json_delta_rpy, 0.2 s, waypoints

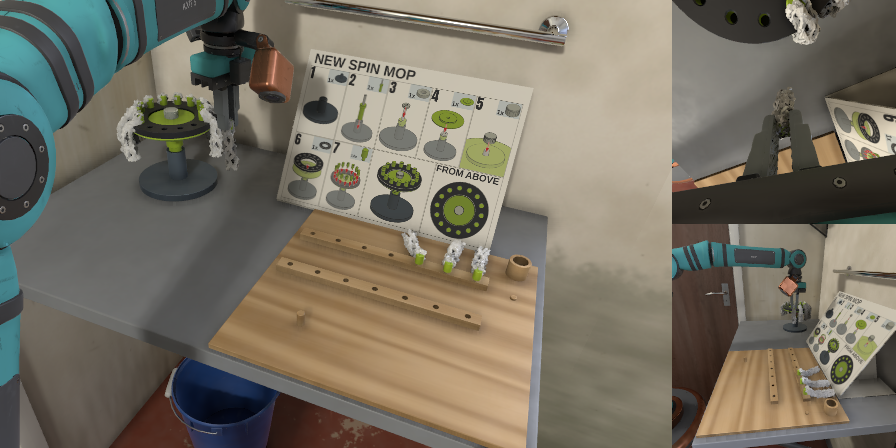R 815 94 179, 0 0 -100, 97 -26 0, 13. Camera 53 -305 545, 80 20 -56, 28 -96 7

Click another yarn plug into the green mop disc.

{"arm": {"position": {"x": 14.4, "y": 49.9, "z": 0.5}, "rotation": {"roll": -0.1, "pitch": 0.2, "yaw": -3.4}, "grip": 0.00}}
